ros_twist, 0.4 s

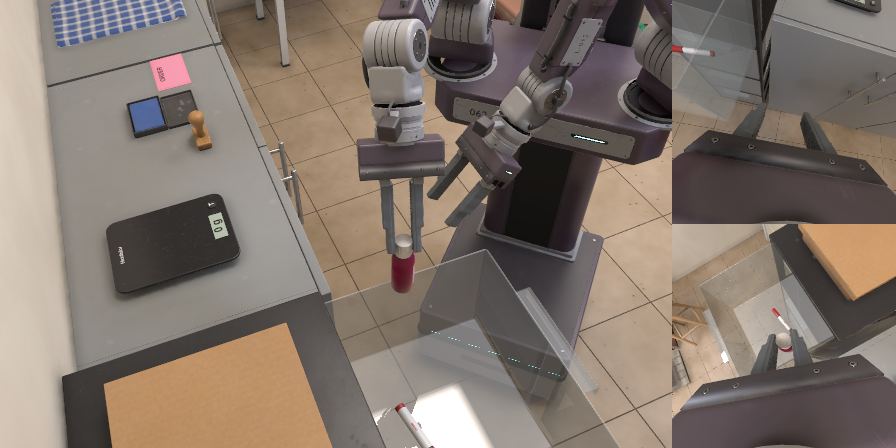R 602 -96 999, 46 23 -86, 46 -89 1, 23. L 368 -107 832, 44 -43 -79, -69 -72 1, 60. Camera 1149 110 1706, -58 -32 -75, -42 90 -6

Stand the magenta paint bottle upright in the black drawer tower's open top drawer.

right_twist: {linear: {x: 0.070, y: 0.192, z: -0.087}, angular: {x: 0.01, y: 0.00, z: 0.36}}
right_gripper: {position: 0.014}
left_twist: {linear: {x: 0.043, y: 0.096, z: -0.004}, angular: {x: 0.04, y: 0.04, z: 0.23}}
left_gripper: {position: 0.060}
